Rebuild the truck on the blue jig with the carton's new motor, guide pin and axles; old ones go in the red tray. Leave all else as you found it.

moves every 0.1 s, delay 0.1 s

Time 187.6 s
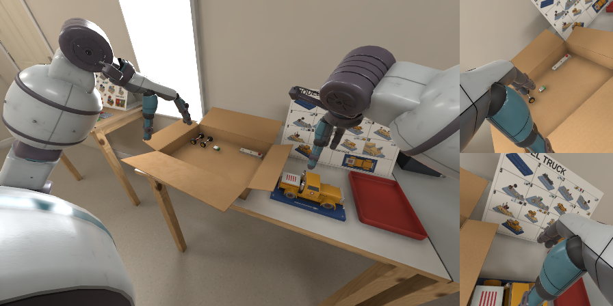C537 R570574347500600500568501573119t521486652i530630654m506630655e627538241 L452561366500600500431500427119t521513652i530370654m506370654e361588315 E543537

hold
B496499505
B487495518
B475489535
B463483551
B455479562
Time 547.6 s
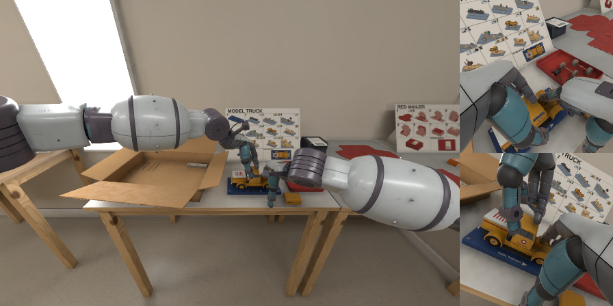C528 R539606373487597518502482598088t521486652i522635651m508554593e647564280 L522589384536590478462493408034t521480653i521405655m509446593e395526313 E500528

R497502492i500491503
R496498492i501491503
R496492492i503491503
R494492506e496494507
R491499527i502502500e487497517 Li499497500
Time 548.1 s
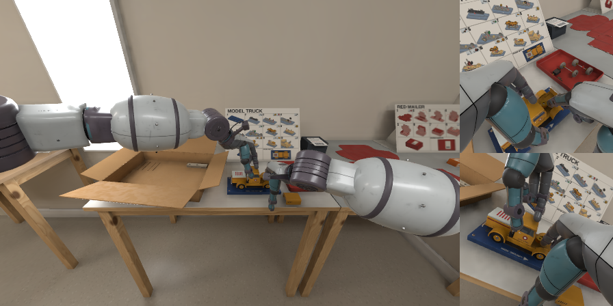C528 R538605368487597518503482598083t521486652i520625654m508554593e648564279 L522589384536591478462493408034t521480653i521405655m509446593e395526312 E500528

R492507528i500505499
R497511509i500505499
R504508496
R508503494 Li498496500
R509502496
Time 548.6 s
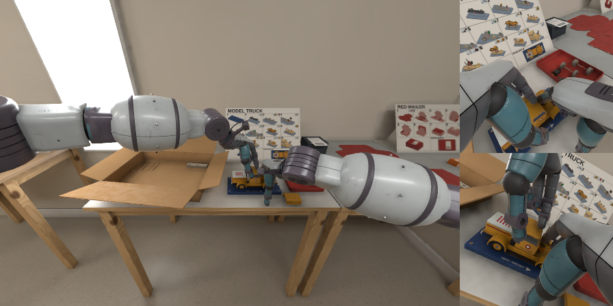C528 R536606375487598517502483598086t521486652i523631652m508554593e644565283 L522589384536590478462493408034t521480653i522406655m509446593e395526312 E500528

R508503495i498496501
R506503493
R504503491i498494502
R501504491i498493502
R498504492i500494502
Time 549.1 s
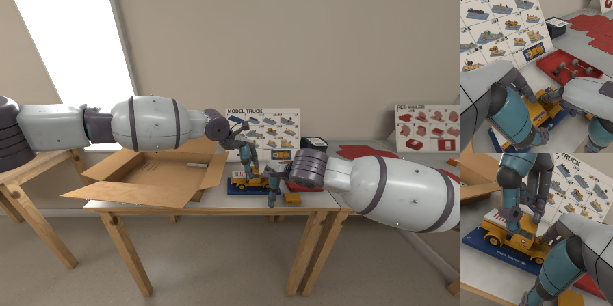C528 R539606372487597519502482598087t521486652i521632652m508554593e647565279 L522589384536590478462493408034t521480653i521405654m509446593e395526313 E500528

R496500492i501494502
R496493492i502495502 L500507500
R495491504i502496502
R492494522i501501500e488495516
R492504523i500503499
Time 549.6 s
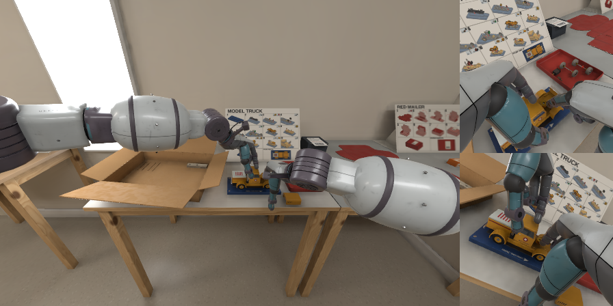C528 R538604369487597518503482598084t521486652i521626654m508554593e647564280 L522589384536591478462493408034t521480653i521404654m509446593e395526313 E500528

R497512509i500503499 Li499498501
R503512498i500503499
R507507496 Li498497501
R507506498
R507505498
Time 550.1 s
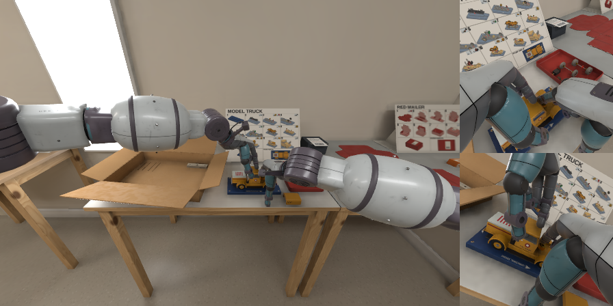C528 R536606374487597518502482598087t521486652i523632652m508554593e645565282 L522589384536591478462493408035t521480653i521404655m509446593e395526313 E500528

R505505496i498496501
R504504494
R505499494i498494502 Li499497500
R507491494i498494502
R506486495
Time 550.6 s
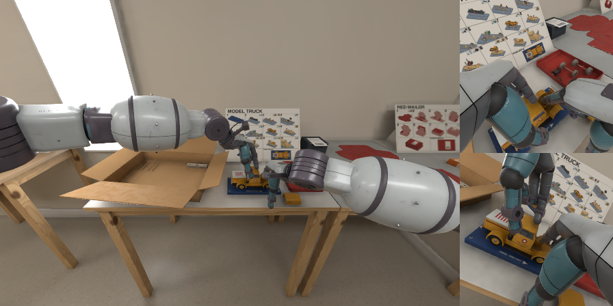C528 R539605371487597519502481598086t521486652i522630653m508554593e647564279 L522589384536590478462493408034t521480653i521405655m509446593e395526313 E500528

R502486498i500501500 Li499497500
R503493502i501502499e501492500
R508500507i501503499 Li499497499
R509503507
hold
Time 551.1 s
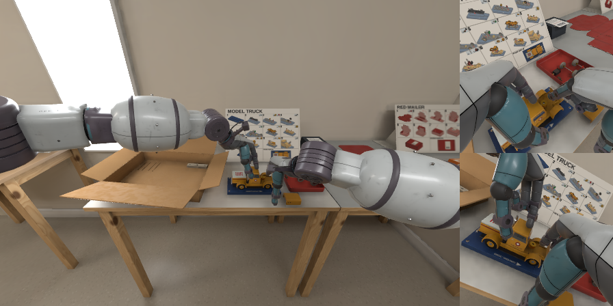C528 R541601371487598518503483598083t521486652i521625654m508554593e649561278 L522589384536590478462493408034t521480653i522405655m509446593e395526313 E500528

hold
hold
R500495501t500502501i500498501 Li498498501
R501487501t500505501i500494501
R504474500499500501500t500508501i500491500
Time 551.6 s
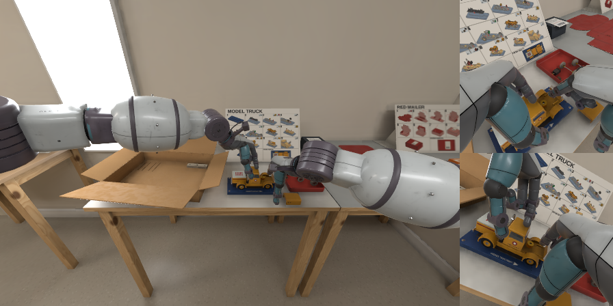C528 R542600371487598517503483598083t521487652i521626654m508554593e649561277 L522589384536590478462493408034t521480653i521405654m509446593e395526313 E500528

R510466498497499503500t500511501i500490500
R523470494494498507500t500512501i500490500e517483479
R535482491492498510500i500490500e524486466
R542497490491498512500i500489500e526492458
R540511490490498512500t500501498i500489500 Li499497501
